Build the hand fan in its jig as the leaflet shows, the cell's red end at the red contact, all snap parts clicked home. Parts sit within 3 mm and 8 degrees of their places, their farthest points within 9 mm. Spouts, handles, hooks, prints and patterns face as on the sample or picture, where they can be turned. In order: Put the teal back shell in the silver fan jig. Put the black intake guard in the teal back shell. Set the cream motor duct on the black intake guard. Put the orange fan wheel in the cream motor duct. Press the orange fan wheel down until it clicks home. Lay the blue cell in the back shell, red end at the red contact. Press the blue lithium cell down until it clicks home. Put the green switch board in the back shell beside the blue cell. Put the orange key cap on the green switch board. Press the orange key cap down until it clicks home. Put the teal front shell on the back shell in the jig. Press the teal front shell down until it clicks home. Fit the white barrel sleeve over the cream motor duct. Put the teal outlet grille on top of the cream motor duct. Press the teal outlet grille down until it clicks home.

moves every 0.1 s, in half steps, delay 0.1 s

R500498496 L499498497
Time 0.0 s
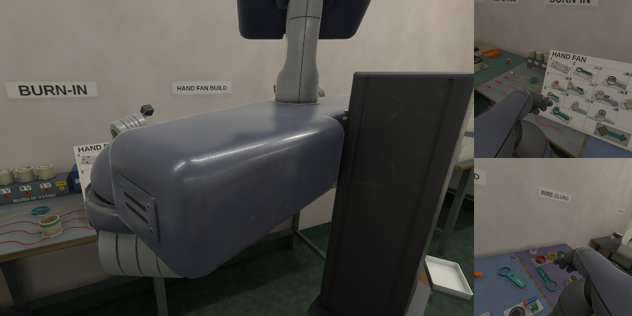C520 R548555488474585545544469584096t515488623i521606624m504606625r487607622l472604602e606573432 L421574427513579560596504473096t515512623i521394624m504394625r487393622l472396602e481598371

Lm500502500
L501498496i498500500m500519499r500511501l500502501
R501498498 L501500496i496500500m500544485r500542494l502524507
Li495500500m501555462r502564467l506554496
Lm502542456r503552448l507561468
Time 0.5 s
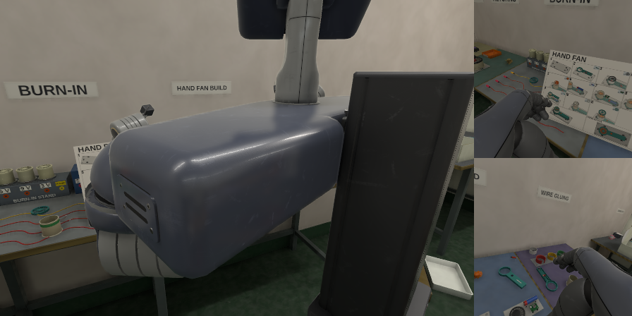C520 R548555488474585545544469584096t515488623i521606624m504606625r487607622l472604602e606573432 L421574427513579559596504473086t515512623i518395624m504427618r487422620l473410608e481598371

Li498500500m502518468r502524456l504538454
Lm501504487l502512463
Lm501501494r500500495l500500483
Lm500500496r500499495l501500494
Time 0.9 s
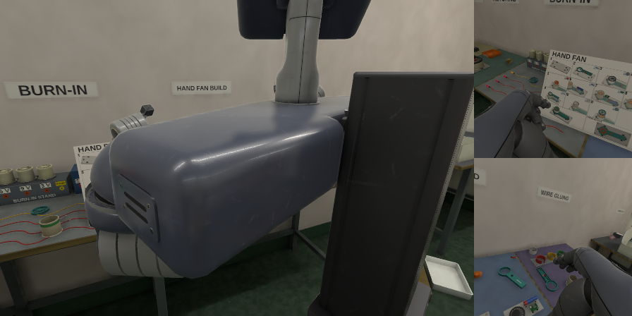C520 R548555488474585545544469584096t515488623i521606624m504606625r487607622l472604602e606573432 L421574427513579559596504473072t515512623i516395624m506456578r490461570l478461563e481598371

Lr500499496 B500498499
Lm500500498 B501494497
B503487495
B505480493
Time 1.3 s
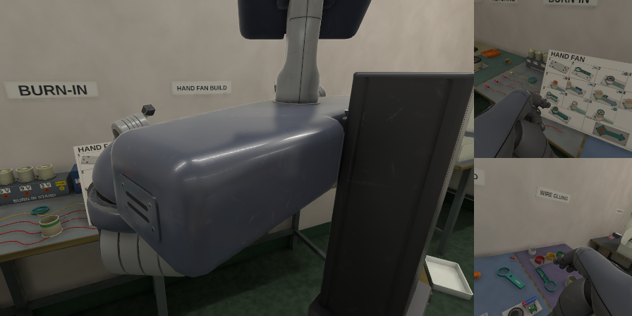C520 R551554489474585546545469584096t515488623i521606624m504606625r487607622l472604602e608573434 L423574429514579560596504473072t515512623i516395624m506456574r490460567l479461559e483598374

B506474490
B507468487
B508462485
B509458483
